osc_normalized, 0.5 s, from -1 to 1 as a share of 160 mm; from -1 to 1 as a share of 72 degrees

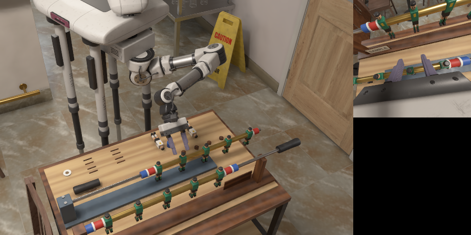R 668 -197 200, 66 -24 -71, -35 -94 0, 46. Base. Camera 1338 -1047 1371, -47 57 -68, 75 66 4

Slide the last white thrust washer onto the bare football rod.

[-0.622, -0.576, -0.103, 0.000, 0.000, 0.000, 0.16, 0.000, 0.000, 0.000]
